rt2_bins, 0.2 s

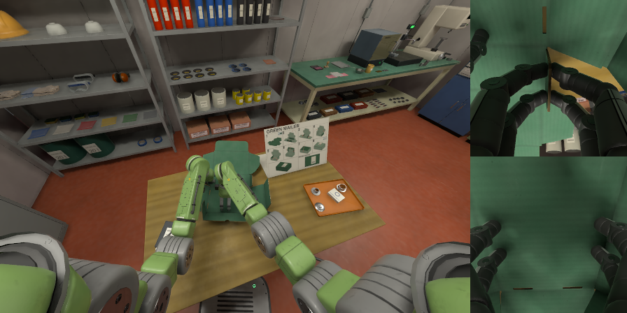R 492 59 17, -1 2 -100, -100 1 1, 100, tips 18 -59 146, 18 57 146, -18 59 147, -18 -60 146. L 579 162 71, 35 0 -94, 1 100 0, 0, tips 18 6 145, 18 -6 144, -18 -6 147, -18 6 146. Base. Camera 103 2 814, 66 1 -75, 2 -100 0

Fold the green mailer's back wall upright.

0 129 128 128 128 128 128 83 128 128 128 128 128 128 128 128 128 128 129 129 124 128 129 129 124 127 255 128 128 128 128 128 128 128 128 128 128 128 128 128 128 128
